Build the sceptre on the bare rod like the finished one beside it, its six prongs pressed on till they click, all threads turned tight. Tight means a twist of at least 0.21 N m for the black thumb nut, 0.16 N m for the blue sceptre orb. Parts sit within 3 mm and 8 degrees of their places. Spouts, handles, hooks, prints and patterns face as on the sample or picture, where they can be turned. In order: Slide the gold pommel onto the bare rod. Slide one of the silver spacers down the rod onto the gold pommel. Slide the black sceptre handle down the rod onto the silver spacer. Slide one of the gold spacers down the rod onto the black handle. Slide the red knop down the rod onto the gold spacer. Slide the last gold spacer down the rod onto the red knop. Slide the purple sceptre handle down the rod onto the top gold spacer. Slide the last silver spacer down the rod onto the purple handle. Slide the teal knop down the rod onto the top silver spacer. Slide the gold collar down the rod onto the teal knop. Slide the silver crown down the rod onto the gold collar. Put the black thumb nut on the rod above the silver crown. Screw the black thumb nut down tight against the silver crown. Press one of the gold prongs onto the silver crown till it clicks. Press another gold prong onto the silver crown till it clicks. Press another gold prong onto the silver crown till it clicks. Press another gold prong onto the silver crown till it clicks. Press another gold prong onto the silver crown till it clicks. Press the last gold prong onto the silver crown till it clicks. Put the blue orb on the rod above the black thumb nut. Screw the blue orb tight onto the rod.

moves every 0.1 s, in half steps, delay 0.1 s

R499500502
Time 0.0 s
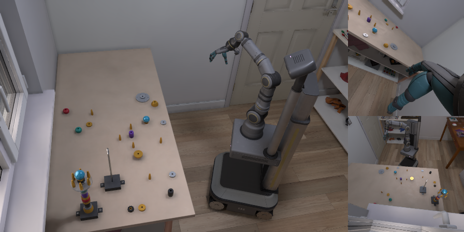C545 R583800672500600500402500520080t513490603i518589604m503590605e646781607

R497498501
R497490501e500490500
R498480499e500480500
R500466500e500466500
R500456500e500456500
R499444502e499448502
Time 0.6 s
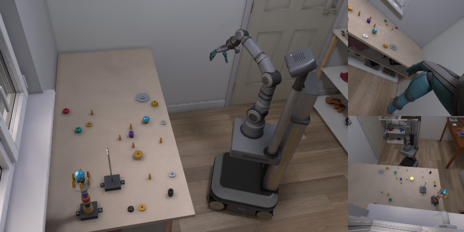C545 R583795672500600500402500520080t513490603i518589604m503590605e646777607

R497434501e497444503
R497432501e497442503
R497436501e497442501
R499440502e500442500
R499442502e500442500
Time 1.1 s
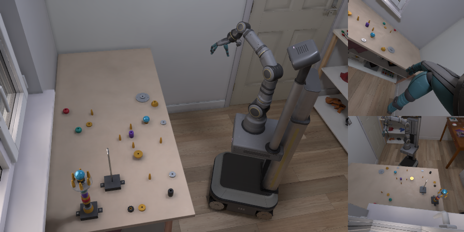C545 R582784672500600500402500520080t513490603i518589604m503590605e646768608

R500440500e500442500
R498442499e500442500
R498442499e500442500
R499444502e500442500
R499442502e500442500
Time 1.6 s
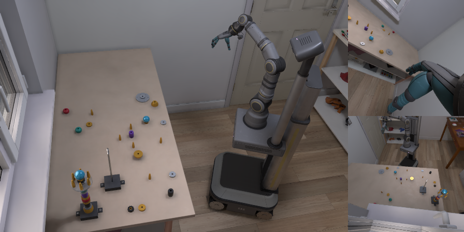C545 R583773672500600500402500520080t513490603i518589604m503590605e646757608

R499444502e500442500
R499444502e500442500
R497444501e500442500
R497442501e500442500
R497444501e500442500
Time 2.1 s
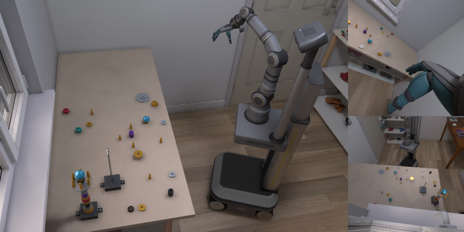C545 R583760672500600500402500520080t513490603i518589604m503590605e646743608

R499444502e500442500
R500442500e500442500
R500442500e500442500
R498442499e500442500
R497442501e500442500
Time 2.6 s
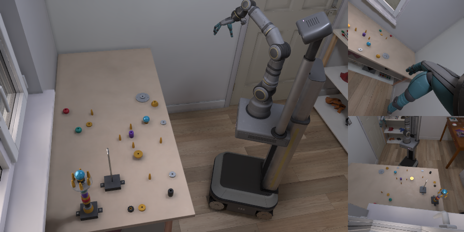C545 R583749672500600500402500520080t513490603i518589604m503590605e646732607

R497442501e500442500
R499442502e500442500
R499446502e503442499
R499454502e505442498
R499466502e503454497
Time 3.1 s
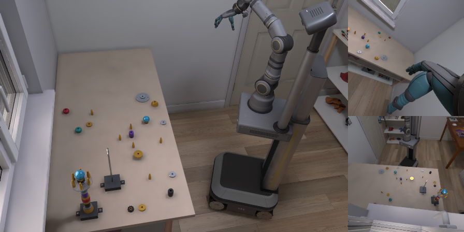C545 R583739672500600500402500520080t513490603i518589604m503590605e646723607

R497478501e503470497
hold
hold
hold
hold
Rm500499500
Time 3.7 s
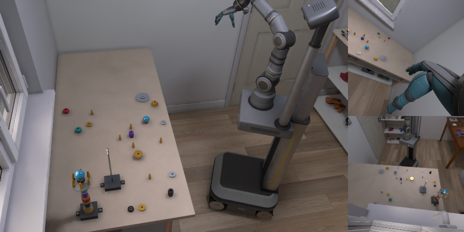C545 R583736672500600500402500520080t513490603i518589604m503590605e646717607

Ri498500500m500484499
Ri496500500m500463488
Ri496500500m501453468
Ri497500500m502465463
hold
hold
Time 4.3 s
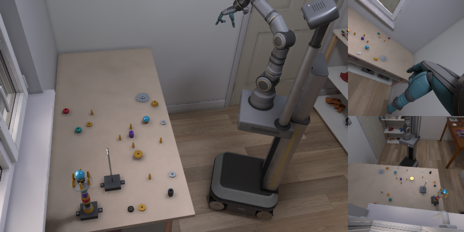C545 R583736672500600500402500520062t513490603i514589604m504541577e646717607

Rm500498494
Rm500500495
R484512502496506500500t500506501i500495501
R461530505490516502500t500511501i500489501
R430554506483526504500t500508501i500492501
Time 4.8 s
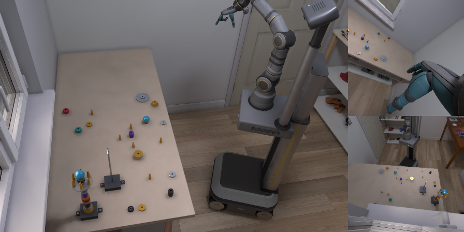C545 R582736672500600500402500521058t513491604i513587604m505536562e646717607

R407572509480536507500t500505500i500494500
R396584506477544508500
R390592504476548510500t500518500i500481500m500500499
R390596500478548510500t500502500i500499500m500500501
R392600494479550513500m500500501
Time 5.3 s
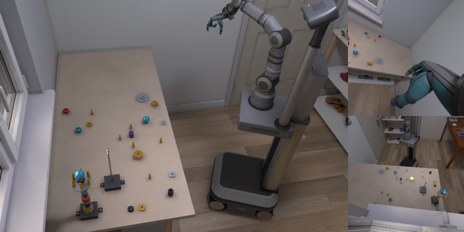C545 R564751673494599486411501545033t513507605i513569606m505537562e640717611

R393604486484550513500
R396606478486552514500
R399610473488552514500
R401612467489552515500
R402616464490550513500
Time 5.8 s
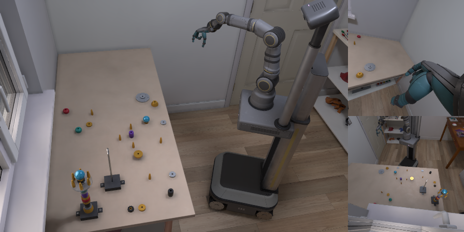C545 R543771670480596480431501572042t513502604i513576605m505537563e633718614

R405618458493548512500
R405618452495544513500
R407618448495542513500
R410618445495538511500
R412618446495534511500
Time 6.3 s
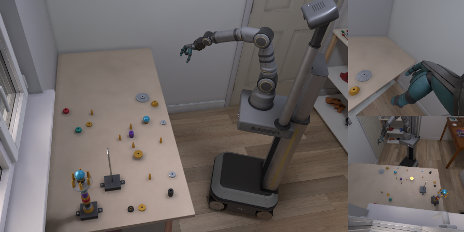C545 R525794661467593483456500590042t513502604i513576605m505537563e617722614

R412620446498530510500
R412618446498528510500
R415618445498524510500
R415618445498520510500
R417620444498514510500
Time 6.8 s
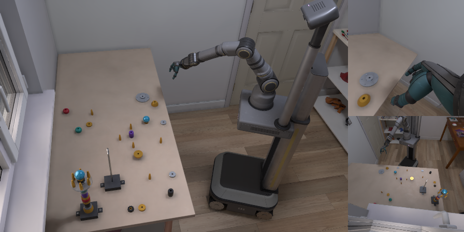C545 R509815652459591488473501596042t513502604i513576605m505537563e599733605

R419622445498508510500
R421622445498502510500
R426622450498498510500
R437612459499496508500
R454596470
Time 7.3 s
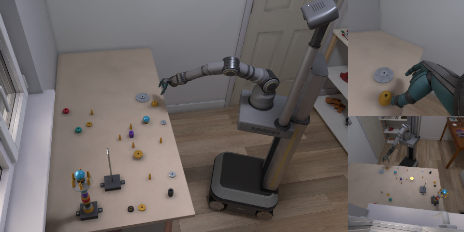C545 R493838642453588489478500598042t513502604i513576605m505537563e583755596

R473566482
R488538493
hold
hold
hold
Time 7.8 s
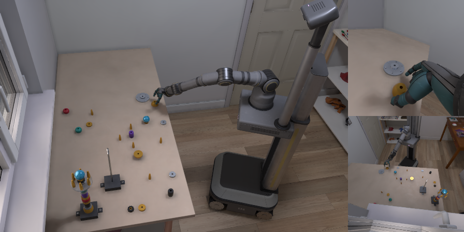C545 R487852637452587489477500597042t513502604i513576605m505537563e579769595

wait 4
R501498503
R501496503
hold
hold
hold
R499504502
R496524509
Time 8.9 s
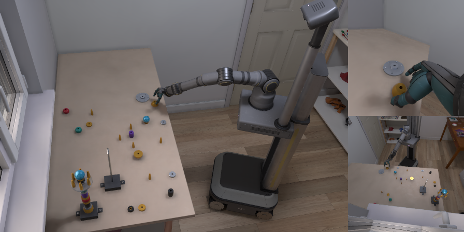C545 R487851638452587489477500597042t513502604i513576605m505537563e579769595

R495546517
R495564517500498500500
R496568514t500503500i500497500
R500550506t500505500i500494500
R498528504499500502500
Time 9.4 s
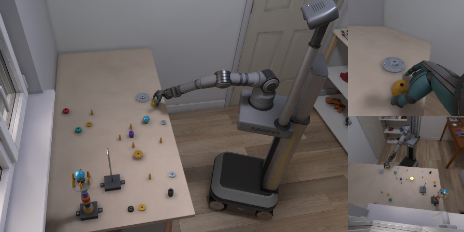C545 R486859640452587488476500597041t513502604i513576605m505537563e577776597

R499510502t500504500i500494500
Rt500504500i500495500
Ri500495500
Rt500504500i500495500
Rt500504500i500495500
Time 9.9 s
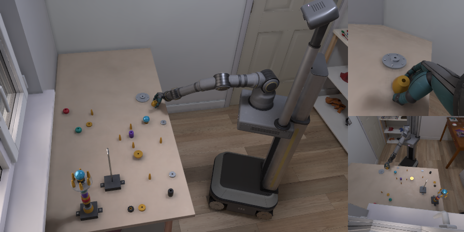C545 R486863640451586488476500597030t513509604i513566605m505537563e577779597

Rt500504500i500495500
Rt500503500i500498500m500500499
Rt500508499i500493499m500500498
R503484499t501513499i501488498m500500497
R502456494t501514498i501487497m500500497
R507428477500496500500t501515498i502485497m500500497
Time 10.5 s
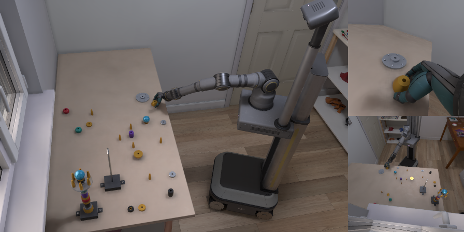C545 R486861640451586488476500597025t513512604i513563605m505537560e577778597

R513410447500490500500m500500497
R519408417500484500500
R524412395500480500500m500500497
R529418384501478498500
R530422380501478498500
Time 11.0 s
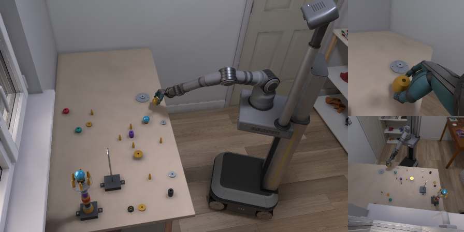C545 R488846627452586484469500595025t513512604i513563605m505537556e581764590

R529426378499476497500i501486497m500500498
R529426378498476499500e556428465
R529428378498476499500e555434471
R529428378500476500500m500501499e556440474
R527430377500476500500e557446478
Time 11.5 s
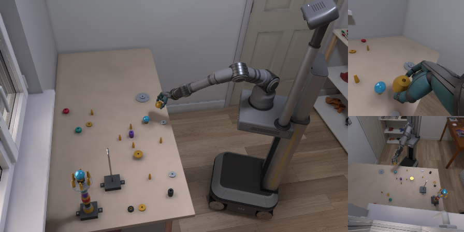C545 R495830601456587476453500588025t513512604i513563605m505537554e594748579

R528430375500476500500e554450484
R528430375500478500500
R530428376500476500500
R529428378500476500500
R529428378498476499500
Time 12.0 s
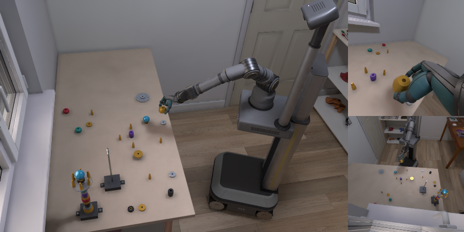C545 R499818578459587471441500581026t513512604i513563605m505538553e602740576

R527430379498478499500
R526432381498478499500
R524440395500480500500
R521450413500482500500
R514466441
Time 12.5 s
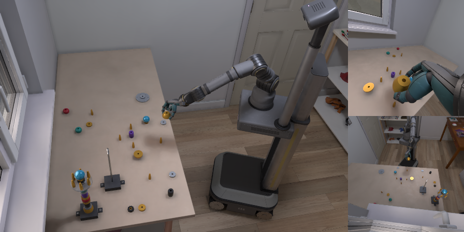C545 R505805553465587465429500570026t513512604i513563605m505538553e610734576

R508480466
hold
hold
hold
hold
B502500501
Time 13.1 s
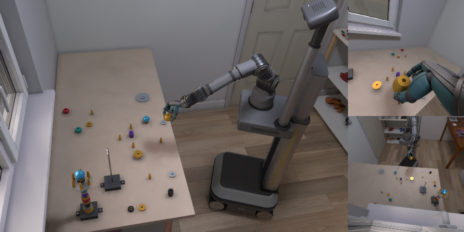C545 R506802549466587464427500568026t513512604i513563605m505538553e611734576

B508499504
B517497509
B528495515
R496500505 B537493520
B546492524
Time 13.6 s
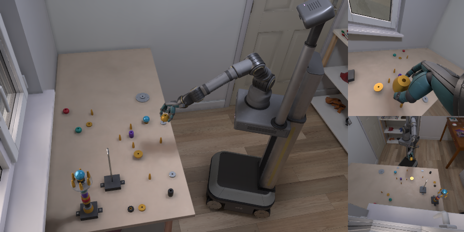C545 R501802547467587463425500566026t513512604i513563605m505538553e606734577

B553491527
B560491531
B565490534
B570490537
B573489539
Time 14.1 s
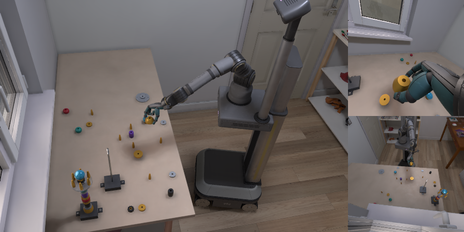C545 R480802541471587459419500558026t513512604i513563605m505538553e584734581

B575489540
B575489540
B575489539
B573489538
B569489536
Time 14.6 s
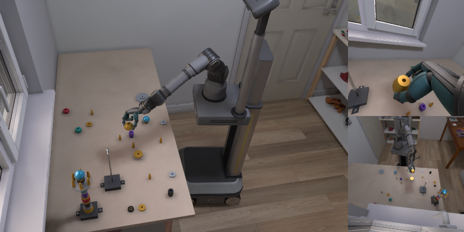C545 R452802528477587456411500545026t513512604i513563605m505538553e546734583

B564490534
B559491531
B552492528
B544493523
B535494519
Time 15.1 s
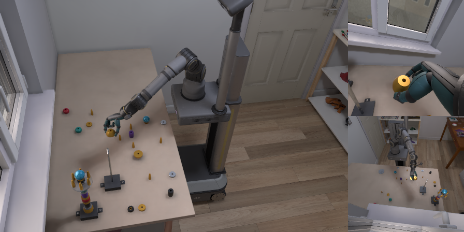C545 R435802517482587454407500537026t513512604i513563605m505538553e525734581

B526495514
B516497509
hold
hold
hold
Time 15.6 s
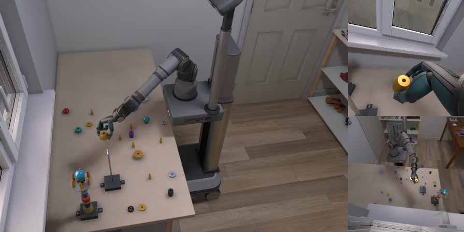C545 R429802513483587453406500533026t513512604i513563605m505538553e515734580

hold
hold
R510478482500496500500
R523456460498490499500
R537432433498484499500
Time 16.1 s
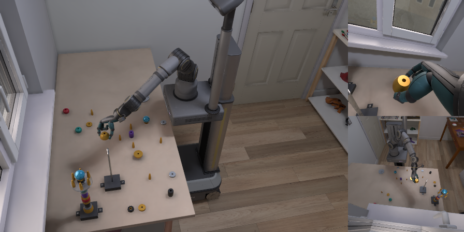C545 R431800511484587453405500532026t513512604i513563605m505538553e516734580

R545422419498480499500
R542430420500482500500
R535448432500484500500
R523472455
hold
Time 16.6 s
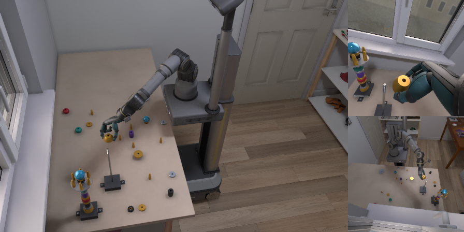C545 R438788497489587451402500521026t513512604i513563605m505538553e515735579

R503494493
hold
hold
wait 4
R496500483
R491502464
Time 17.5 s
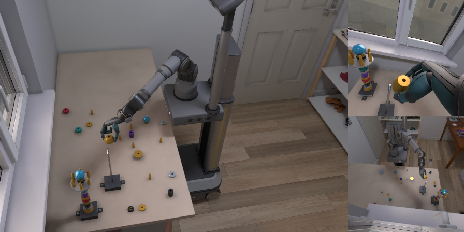C545 R439788496490586451402500520026t513512604i513563605m505538553e515735579

R489512454
R490522457
R492530473
R496530488
R497522497
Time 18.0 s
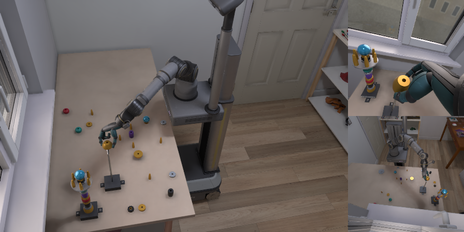C545 R437791488490587451402500520026t513512604i513563605m505538553e512743573

hold
hold
hold
hold
R499522502
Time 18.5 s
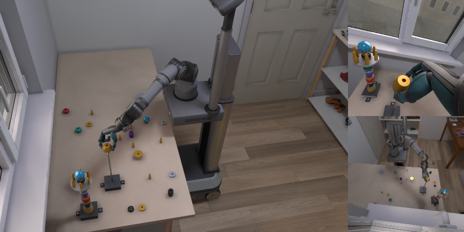C545 R437794488490586451402500520026t513512604i513563605m505538553e512743572

R499542502
R501554503
R499548502
R499530502
R497518503
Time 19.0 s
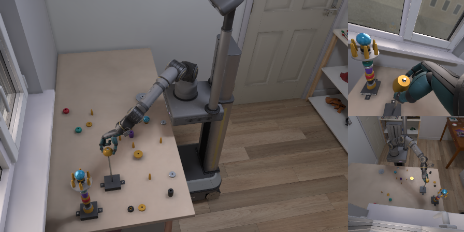C545 R437801488490586451402500520026t513512604i513563605m505538553e512745571

R497508503
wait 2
R495502502
R495500502
R496498500
R496500498
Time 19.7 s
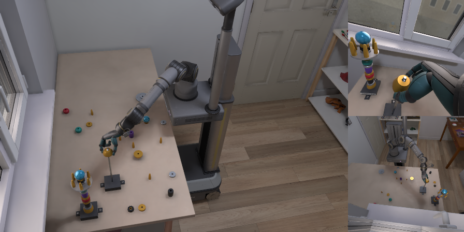C545 R437802488490586451402500520026t513511605i513562605m505538553e512745571

R499500497
R501500498
R502500501
R503500503
R502500505
